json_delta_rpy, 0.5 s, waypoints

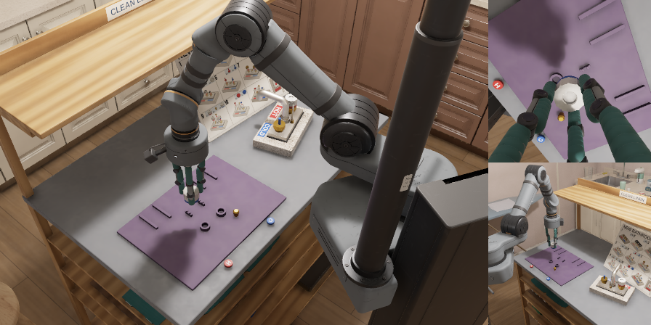R 387 390 130, 0 1 -100, 68 73 0, 37. Base. Camera -472 540 1072, 68 -23 -70, -32 -95 0

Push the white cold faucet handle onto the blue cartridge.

{"arm": {"position": {"x": 116.2, "y": -161.5, "z": 20.0}, "rotation": {"roll": -0.4, "pitch": 0.0, "yaw": 0.0}, "grip": 0.20}, "base": {"forward": 0.1, "left": 0.0, "turn_left": 0.0}}
